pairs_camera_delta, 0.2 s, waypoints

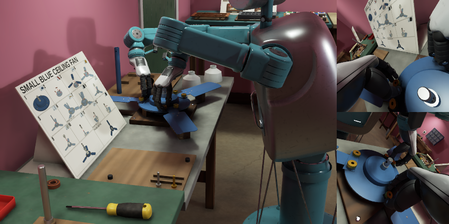R -90 -70 1694, 2 94 34, 23 33 -91, 18, tips 15 29 124, 25 63 125, 6 61 124. L -15 -25 1574, 2 93 36, 59 -30 75, 20, tips 15 -29 124, 24 -64 125, 7 -64 125. Base. Camera 616, -2 -93 -36

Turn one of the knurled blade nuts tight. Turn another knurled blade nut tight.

R: position x=+1 y=+1 z=+0 rotation rx=+0.8 ry=-0.1 rz=+0.1 grip=-5 thumb thumb_x=+0 thumb_y=+5 thumb_z=+0 index index_x=-1 index_y=-3 index_z=+1 middle middle_x=+0 middle_y=-1 middle_z=+2 | L: position x=+0 y=+1 z=+0 rotation rx=+0.0 ry=+0.0 rz=+0.1 grip=-5 thumb thumb_x=+0 thumb_y=-4 thumb_z=+0 index index_x=+0 index_y=+3 index_z=+0 middle middle_x=+0 middle_y=+4 middle_z=+0 | base forward=+0 left=+0 turn_left=+0.0
